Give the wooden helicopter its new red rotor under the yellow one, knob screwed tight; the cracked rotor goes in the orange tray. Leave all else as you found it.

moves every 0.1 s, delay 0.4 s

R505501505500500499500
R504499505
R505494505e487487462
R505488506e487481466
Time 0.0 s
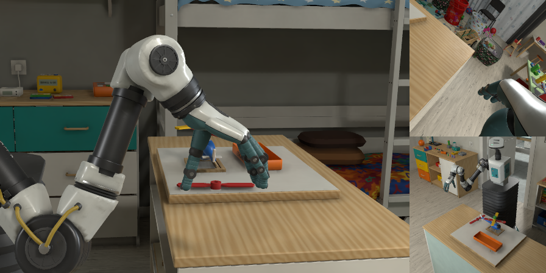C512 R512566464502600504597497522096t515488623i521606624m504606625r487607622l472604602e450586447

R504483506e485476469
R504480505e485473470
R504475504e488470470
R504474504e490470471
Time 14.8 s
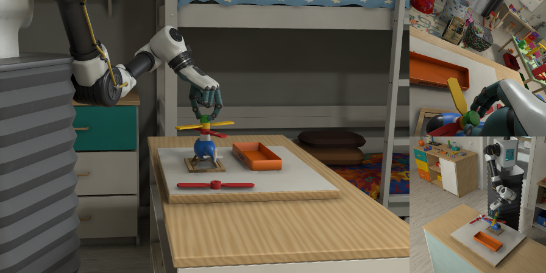C512 R504566625500600500595500470021t519529624i524566625m506564625r490541559l478541554e441540570

R499504503500486500500t496532486m500485493l500500499
R499504502500482501500t496533486i497481494m500484493r499500499
R499504502500480501500t498533485i497481493m499483492r499501499
R499505501499471500500
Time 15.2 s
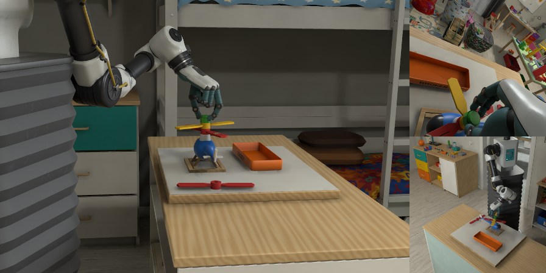C512 R504566625500600500596500471021t519529624i524566625m506564625r490542558l479541553e441540569

R499505500499460500500t503531487i497483494m499482492r500501499l500501499
R499505499500452500500t505530488i497484494
R499505499500448500500r500500499
R499505500500447500500t505529488m500483492
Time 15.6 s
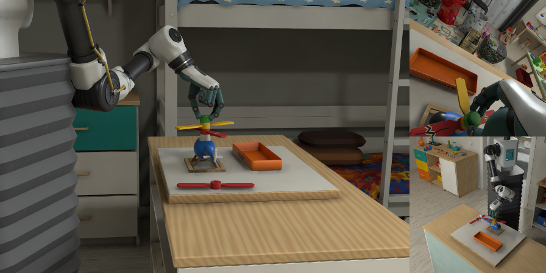C512 R504566626500600500600500494020t512530623i525564625m506565625r490542557l479541552e440543565

R500505501500447500500
R500505501499448500500t505529489i497485495m500484493
R500504501499449500500t505530488
R500505501500448501500
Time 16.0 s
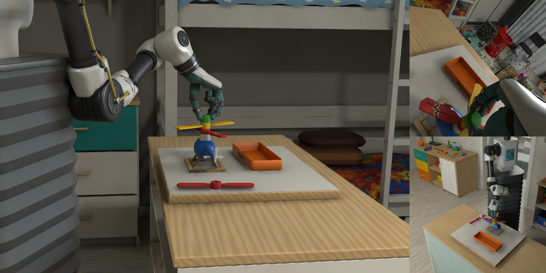C512 R504566626500600500583500556020t512530624i525564625m505565625r490543556l478542551e446547551

R500505501500447501500i497484494
R500505501500447501500
R501505501500447500500
R501505501500447500500
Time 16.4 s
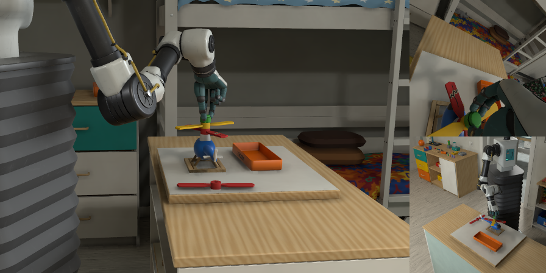C512 R504566625501600499521500598020t513529624i525564625m505565625r490543556l478542551e466543539

R501505502500447501500t506531487
R501505502500455501500
R501505502500464501500
R500505502499479500500
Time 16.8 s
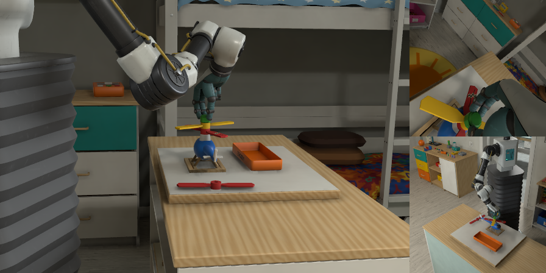C512 R504566625501600500447500585020t512529624i525563625m506565625r490543556l478542551e480534543

R500505502499491500500
Rt506532487i496484494
hold
Rt505527491i497487496m500487495
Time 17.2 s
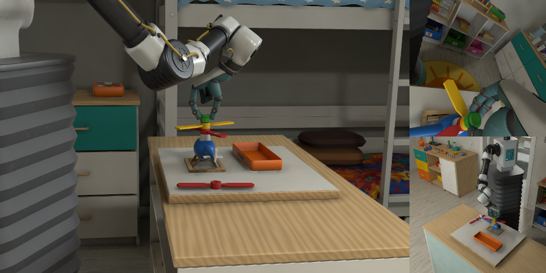C512 R504566625500600501406500535020t513529624i525563625m506564625r490543556l478542551e481527562

R501505502500501500500t502511497i499495498m500495498
R501506502500503500500t500499500i501501500m500501500
R501506502500513500500t500497500i501503500m500503500
R501505501499525500500t500496500i501505500m500505500
R501504501500538500500t501493500i500508500m500508500r500500503l500500502
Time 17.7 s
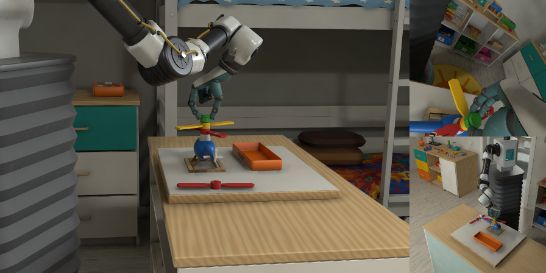C512 R504566625500600500404500528021t513529624i524564625m506564625r490543556l478542551e480526565

R500502501500547500500t502495500i499507500m500507500r500500504l501498505
R499502502500551500500i499503500m501503500r500497505l500499503
R499501503501552500500r500498505l501498505
R499502504501552500500r500500503
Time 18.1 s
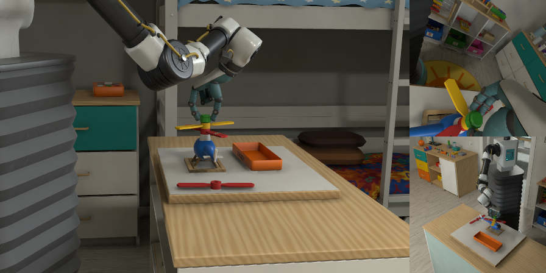C512 R504567625500600500411500545027t513525624i525567625m506568625r490543556l478542551e481528558

R499502504500552499500r500501503l501499504
R499502504500552499500r500500502l500500502
R500502503500553499500
R500502502500553499500i499500501r500499501
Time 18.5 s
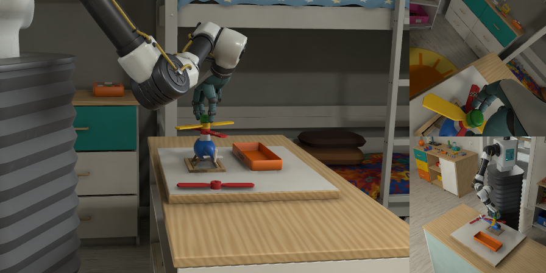C512 R504567625500600499463501593038t515521624i524573625m506574625r490541562l478540555e479535540

R501503502499552499500r500499501
R501503502499552499500
R500503502499553500500
R499503502499553500500
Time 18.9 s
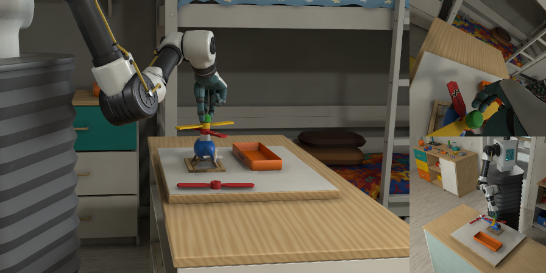C512 R504566625499600500537500593038t515520624i524573625m507573625r490541565l478539559e461544540

R500502503498551500500
R500502503498545500500
R500502502498536500500
R500502501499521500500
